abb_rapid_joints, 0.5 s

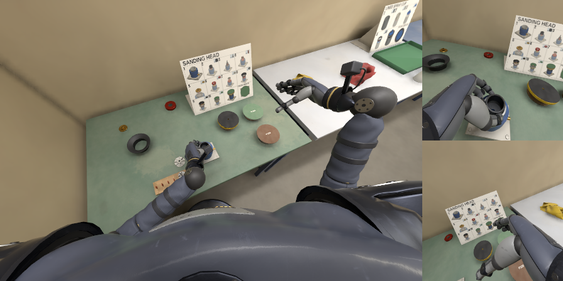R joints 2 27 32 134 60 -88 48, 448 -299 336, 29 70 -65, 93 -38 1, 96, tips 15 -12 123, 21 106 124, 4 106 125, -13 107 122, -28 104 102. L joints 0 14 -56 115 -39 -71 117, 416 -18 94, 46 -54 -71, -76 -65 0, 29, tips 14 -16 124, 15 -75 125, 6 -45 63, -10 -43 56, -22 -42 51. Torso joints 857. Base. Camera 115 -10 690, 48 -7 -87, -14 -99 0
T_ROB_R: MoveAbsJ [2.4,26.7,31.9,133.6,60.1,-88.3,47.7], vmax, fine, tool0;
T_ROB_R: g_MoveTo 96.0;
T_ROB_R: Set_thumb [14.9,-12.0,123.1];
T_ROB_R: Set_index [21.1,105.6,124.2];
T_ROB_R: Set_middle [3.9,106.3,125.3];
T_ROB_R: Set_ring [-12.5,106.7,121.6];
T_ROB_R: Set_little [-28.2,104.3,102.2];
T_ROB_L: MoveAbsJ [-0.4,13.9,-56.1,114.6,-38.7,-70.8,117.5], vmax, fine, tool0;
T_ROB_L: g_MoveTo 28.6;
T_ROB_L: Set_thumb [14.5,-16.1,124.0];
T_ROB_L: Set_index [15.0,-74.7,125.4];
T_ROB_L: Set_middle [6.2,-44.6,62.7];
T_ROB_L: Set_ring [-9.9,-42.9,55.8];
T_ROB_L: Set_little [-21.9,-42.0,50.7];
Set_torso [856.6];
Set_base [0.0,0.0,0.0];

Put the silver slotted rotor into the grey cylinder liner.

T_ROB_R: MoveAbsJ [2.5,26.7,31.8,133.6,60.2,-88.3,47.8], vmax, fine, tool0;
T_ROB_L: MoveAbsJ [0.2,14.3,-56.7,114.9,-38.3,-71.4,118.0], vmax, fine, tool0;
T_ROB_L: g_MoveTo 39.6;
T_ROB_L: Set_thumb [14.4,-8.8,124.1];
T_ROB_L: Set_index [15.0,-84.0,125.4];
T_ROB_L: Set_middle [6.2,-42.6,69.7];
T_ROB_L: Set_ring [-9.9,-41.9,59.8];
T_ROB_L: Set_little [-21.9,-41.0,53.7];
